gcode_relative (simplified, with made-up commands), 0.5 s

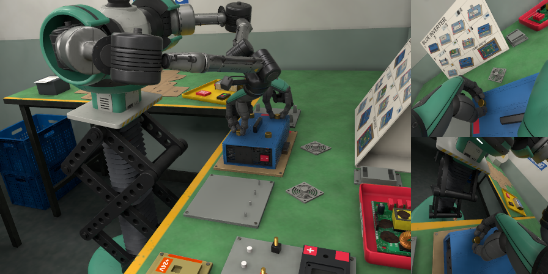R 404 -42 91, 0 0 -100, -77 64 0, 15, tips 15 31 124, 24 62 125, 6 61 125, -10 40 66, -21 39 60. L 484 97 89, 0 2 -100, -96 -27 -1, 15, tips 15 -32 125, 24 -62 125, 6 -61 126, -10 -40 66, -21 -40 59. Base. Camera 681 -938 492, -36 84 -41, 93 36 -8

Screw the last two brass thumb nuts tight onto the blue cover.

T1 G91 G1 X0.6 Y-0.8 Z-0.4 A0.2 B-0.6 C-49.0 S0.0
T1 M100 (thumb) 1.0 13.4 -4.8
T1 M100 (index) -1.6 -6.5 -2.5
T1 M100 (middle) -0.9 -6.4 -3.4
T1 M100 (ring) 0.0 0.2 -2.3
T1 M100 (little) -0.2 1.0 -2.1
T2 G91 G1 X-1.1 Y0.9 Z-1.2 A0.0 B1.2 C-49.0 S0.0
T2 M100 (thumb) 1.3 -12.0 -4.5
T2 M100 (index) -0.6 6.4 -1.4
T2 M100 (middle) -0.3 6.0 -2.7
T2 M100 (ring) 0.0 0.0 -3.1
T2 M100 (little) -0.3 -0.1 -1.2
